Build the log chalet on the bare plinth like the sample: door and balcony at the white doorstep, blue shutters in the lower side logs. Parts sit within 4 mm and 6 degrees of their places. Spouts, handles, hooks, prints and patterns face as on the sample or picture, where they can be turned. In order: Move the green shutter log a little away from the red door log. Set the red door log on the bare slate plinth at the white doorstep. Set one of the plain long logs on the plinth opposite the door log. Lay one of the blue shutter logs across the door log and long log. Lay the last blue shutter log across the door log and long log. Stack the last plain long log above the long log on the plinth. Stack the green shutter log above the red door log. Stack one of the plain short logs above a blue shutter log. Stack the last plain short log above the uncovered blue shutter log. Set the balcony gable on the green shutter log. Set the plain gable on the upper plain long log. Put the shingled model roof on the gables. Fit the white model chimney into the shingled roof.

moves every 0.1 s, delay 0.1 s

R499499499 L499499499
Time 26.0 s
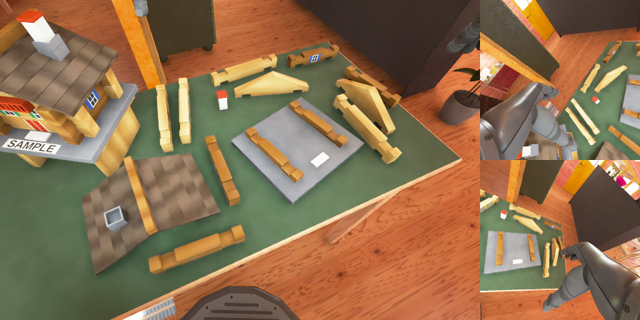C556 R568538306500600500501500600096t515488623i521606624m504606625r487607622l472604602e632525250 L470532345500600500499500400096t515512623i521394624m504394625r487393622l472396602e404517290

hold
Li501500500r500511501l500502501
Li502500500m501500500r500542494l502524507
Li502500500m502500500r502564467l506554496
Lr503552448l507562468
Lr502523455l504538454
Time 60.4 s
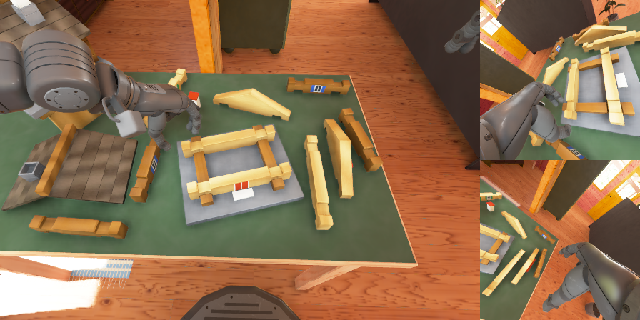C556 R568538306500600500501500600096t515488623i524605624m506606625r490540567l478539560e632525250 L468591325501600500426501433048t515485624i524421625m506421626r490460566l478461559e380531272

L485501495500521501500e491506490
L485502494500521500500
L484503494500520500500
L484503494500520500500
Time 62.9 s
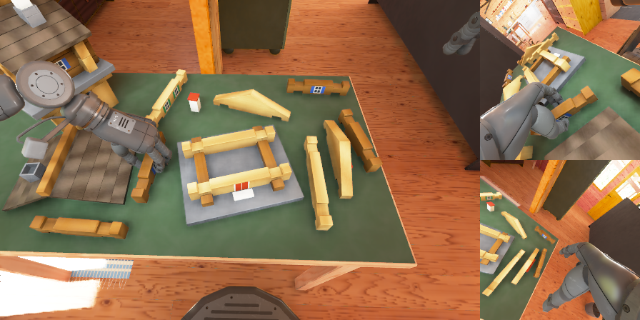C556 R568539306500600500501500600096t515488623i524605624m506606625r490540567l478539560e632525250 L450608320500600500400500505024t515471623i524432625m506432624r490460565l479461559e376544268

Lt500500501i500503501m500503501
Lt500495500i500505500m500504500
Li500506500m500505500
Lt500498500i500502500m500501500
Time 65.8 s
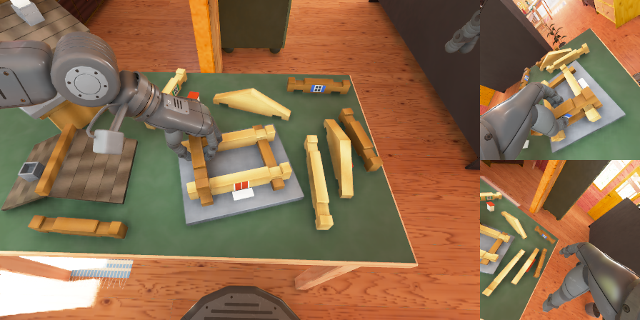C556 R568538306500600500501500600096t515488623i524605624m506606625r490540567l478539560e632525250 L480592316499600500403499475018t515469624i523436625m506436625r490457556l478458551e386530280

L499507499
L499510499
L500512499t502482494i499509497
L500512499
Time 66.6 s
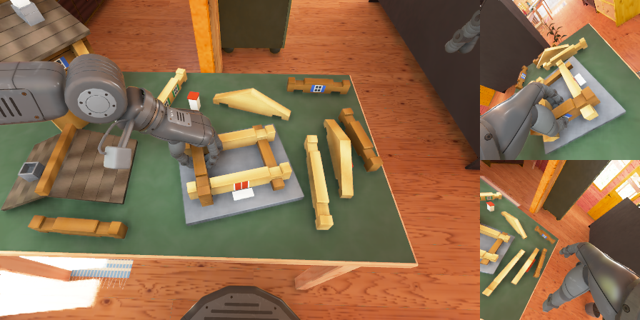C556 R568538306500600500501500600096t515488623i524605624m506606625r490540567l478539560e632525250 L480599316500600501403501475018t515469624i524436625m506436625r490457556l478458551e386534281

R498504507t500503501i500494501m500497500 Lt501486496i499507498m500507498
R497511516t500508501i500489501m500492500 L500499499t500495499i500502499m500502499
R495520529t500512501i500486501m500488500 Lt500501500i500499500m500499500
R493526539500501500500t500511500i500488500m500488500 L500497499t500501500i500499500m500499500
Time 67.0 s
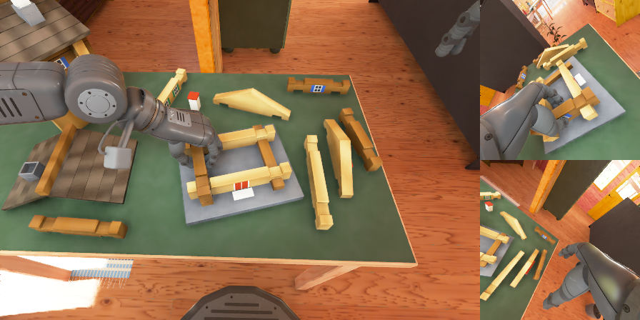C556 R567543312500600500501500600086t515495624i524594626m506599625r490540567l478539560e631525253 L480599316500600501403500475020t515470624i524435625m506435625r490457556l478458551e386534281

R492530545t500511500i500489500m500488500 L499494499t500502500i500498500m500498500
R492531547t500513500i500489500m500488500e490503524 L499489499t500502500i500498500m500498500
R492531546501501500500t500513500i500495500m500488500e488503525 L499481499t500506500i500495500m500494500r500501501l500501501
R491531547t500505500i500496500m500495500e486503527 L496473499500499500500t500511500i500489500m500490500r500501502
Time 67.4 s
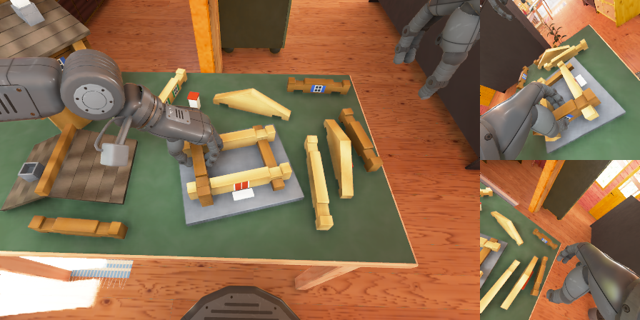C556 R564555330500600499502501600057t515510624i524581626m506584625r490540567l478539560e627527263 L479595316500600501403500475026t515473624i524433625m507432625r490457556l478459551e386532280

R491531547501502500500t500504500i500497500m500495500 L483470499500495500500t500511500i500489500m500490500r500502506l500501504
R492531547i500498500m500498500r500500499 L469470499500489500500m500493500r500501504l501501503
R492531546t501516498i499492499m500492498r500500497l501501498 L459478498500485500500r500503504l501501506
R491531546501501500500t500501500i500499500m500499500r500500499l501500500 L455487499500482500500r500502503e475502461
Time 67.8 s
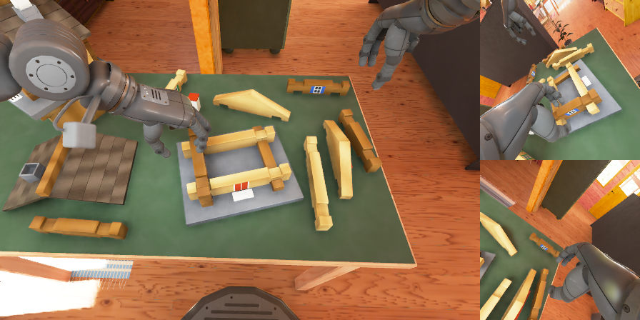C556 R561567347500600499504501600050t515514624i524579626m506579625r490540566l478539560e622529272 L471586316500600501406501466046t515484624i524422625m507422625r490459561l478460554e381530273

R492531547t500512498i500494499m500494499r500500499l501500499 L454494499499481500500r500501503l500501504
R492531547501502500500t499494501i501503500m500502501r500500501l500500501 L454496499499481500500l500500502
R493531546 L453498499499482501500r500500502
R493532545 L453498499500483501500r500500502
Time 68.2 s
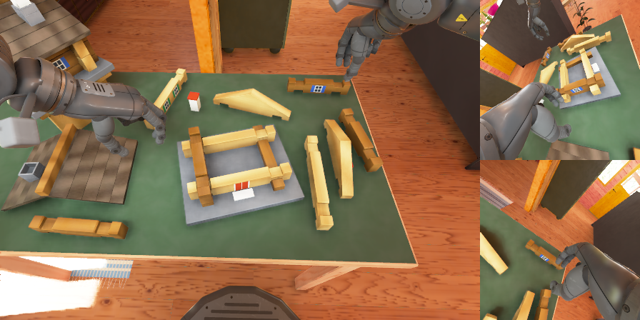C556 R557581368500600499505501600043t515519624i524577625m506577625r490540566l479539559e610535286 L451583315500600500420500440048t515484624i524422625m507422625r491461564l479461559e370535253

R493534544 L461498499500487501500r500499501
R493535540502501500500e470516523 L472498499500492501500r500499501
R496531528 L486499500
R499524516 L496499499500499500500
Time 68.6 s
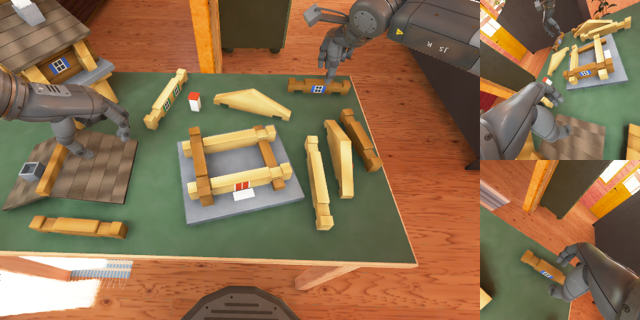C556 R554596384500600499506501600047t515516625i524578625m506578625r490540566l479539560e599541295 L438583315500600500428500430048t515484624i524422625m507422625r491460566l479461559e367540243

R500512506
R501503501
L501498499
hold
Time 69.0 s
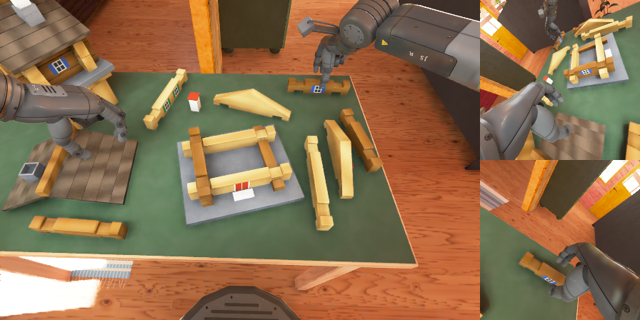C556 R554599386500600500506500600047t515516625i524578625m506578625r490540566l479539560e598543296 L438583315500600500428500430048t515484624i524422625m507422625r491460566l479461559e366540243

hold
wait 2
R501498498 L502499499
hold
hold
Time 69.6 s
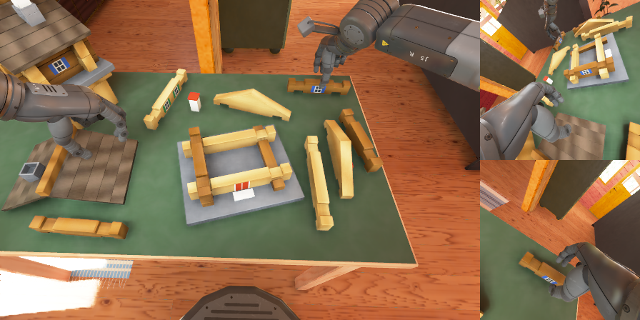C556 R554599385500600500506500600047t515516625i524578625m506578625r490540566l479539560e598543296 L439583315500600500428500430048t515484624i524422625m507422625r491460566l479461559e366540243

R501498499
hold
hold
R501507500t500506500i500495500m500495500
R501515500
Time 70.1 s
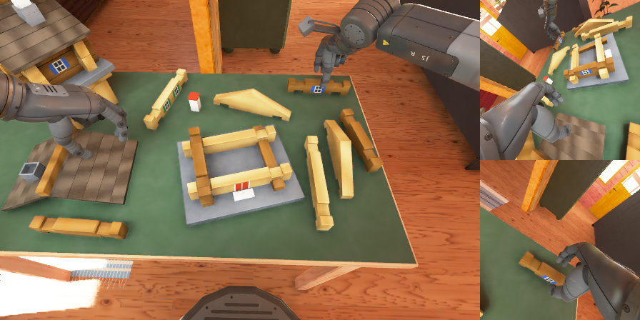C556 R554599386500600500506500600045t515517625i524577625m506577625r490540566l479539560e598544296 L439583315500600500428500430048t515484624i524422625m507422625r491460566l479461559e366540243

R501520500499500500500t500506500m500495500
R501518499t500504499
R501512499t501513497i499494499m500494498r500500498l500500498
Rt500502500i500499500m500499500r500499500l501500500
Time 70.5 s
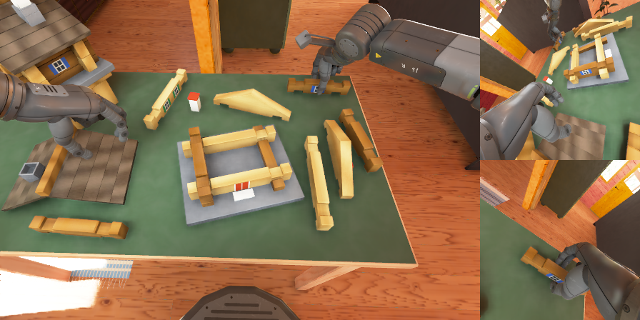C556 R554607385500600499506501600031t515525624i524572625m506571625r490540566l478539559e598547296 L439583315500600500428500430048t515484624i524422625m507422625r491460566l479461559e366540243

Rt501508499i499496500m500495499r500500499l501500499
Rt500493501i500501501m500502501r500500501l500500501
hold
Rt500501501i501497500m500497501l500500501
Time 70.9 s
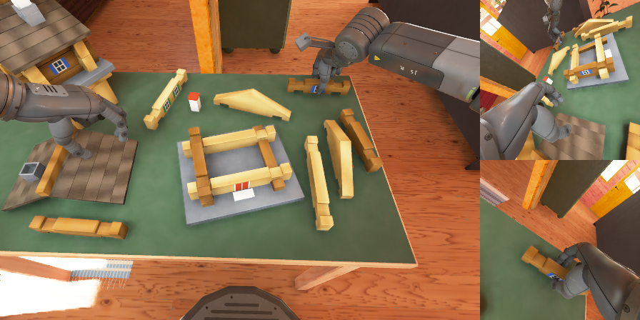C556 R555607386500600499506501600030t515525624i523571625m506570625r490540566l478539559e598547296 L439583315500600500428500430048t515484624i524422625m507422625r491460566l479461559e366540243

Rt500503501i500495500
Ri500495500
Rt500504500i500495500m500495500
Rt500505499i500498500m500497499
